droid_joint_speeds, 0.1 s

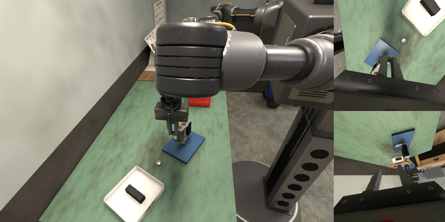R joints 86 35 -91 125 -39 -17 98, 471 -10 236, 23 73 -64, -95 30 0, 45. L joints 109 42 -120 119 -69 5 81, 458 298 169, 0 -1 -100, 99 12 0, 11. Torso joints 765. Camera 299 743 640, 29 -73 -62, -94 -32 -7

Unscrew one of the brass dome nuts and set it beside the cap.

[0.04, 0.00, 0.01, 0.02, -0.03, 0.01, 0.05, 0.59, -0.21, 0.17, -0.35, -0.37, 0.36, -0.19, -1.98, 1.00, -0.016]
